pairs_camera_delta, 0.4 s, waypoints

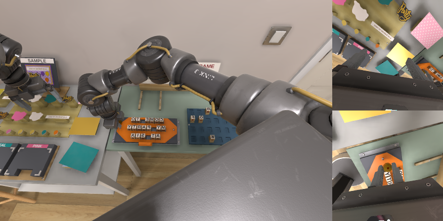R -227 57 736, 2 38 93, 3 -93 38, 24. L -517 -30 642, 0 56 83, 92 -32 22, 110. Base. Head -28 55. Camera 717, 0 -57 -82

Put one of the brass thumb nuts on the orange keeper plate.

R: position x=-11 y=+3 z=-3 rotation rx=+0.1 ry=-0.3 rz=+0.1 grip=-24 | L: position x=+1 y=-1 z=+0 rotation rx=+0.0 ry=+0.0 rz=+0.0 | base forward=+0 left=+0 turn_left=+0.0
